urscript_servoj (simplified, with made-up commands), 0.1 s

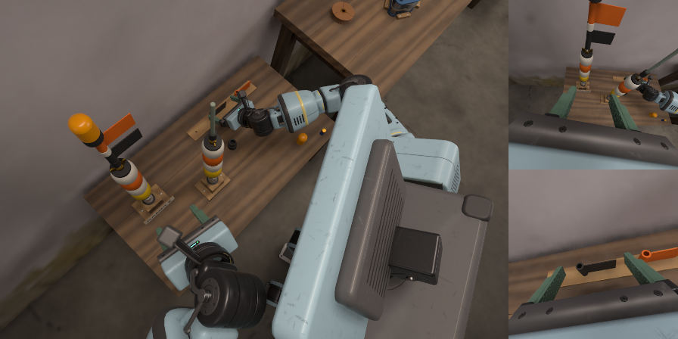R joints 80 54 -78 96 3 -53 -91, 633 -373 686, 79 -21 -58, -26 -97 -1, 108. L joints 128 35 -52 123 77 -100 -124, 482 101 1127, 63 -31 -71, -44 -90 0, 60. Torso joints 328. Base. Camera 390 144 1698, 3 -33 -94, -89 -44 13
right: servoj([1.4012, 0.9508, -1.3529, 1.6739, 0.0581, -0.9313, -1.5861])
right: rq_move(5)
left: servoj([2.2294, 0.6083, -0.9046, 2.1483, 1.3406, -1.7471, -2.1621])
left: rq_move(115)
set_torso([0.328])
set_base([0.000, 0.000, 0.0000])

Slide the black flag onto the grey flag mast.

right: servoj([1.4009, 0.9355, -1.3499, 1.6489, 0.0574, -0.9354, -1.5811])
left: servoj([2.2285, 0.6089, -0.9044, 2.1482, 1.3405, -1.7463, -2.1628])
